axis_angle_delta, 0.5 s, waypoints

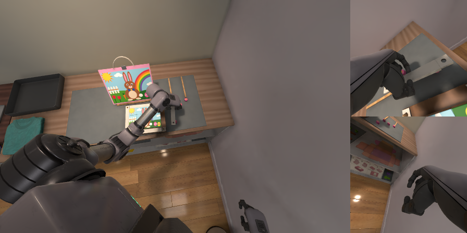R 258 -330 94, 0 0 -100, 85 52 0, 13, tips 16 27 109, 23 66 109, 5 44 74, -11 40 66, -27 38 59. L 455 277 68, -7 7 -100, -79 61 10, 11, tips 15 -27 109, 22 -61 110, 5 -45 62, -12 -43 55, -28 -40 50. Base. Head 41 69. Camera 202 37 827, 27 24 -93, 66 -75 0

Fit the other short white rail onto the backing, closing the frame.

right position: 0.1 0.0 0.1; rotation: 0.57 -0.53 0.63 0.2; gripper: 1.3; thumb: 0.0 0.0 0.0; index: 0.0 0.0 0.0; middle: 0.0 0.0 0.0; ring: 0.0 0.0 0.0; little: 0.0 0.0 0.0
left position: 0.1 -0.1 0.0; rotation: 0.96 0.21 -0.20 0.1; gripper: 0.0; thumb: 0.2 -1.0 -0.4; index: -0.1 0.9 -0.4; middle: 0.0 0.0 0.0; ring: 0.0 0.0 0.0; little: 0.0 0.0 0.0
base: -3.1 -2.4 6.0
head: -0.1 0.0
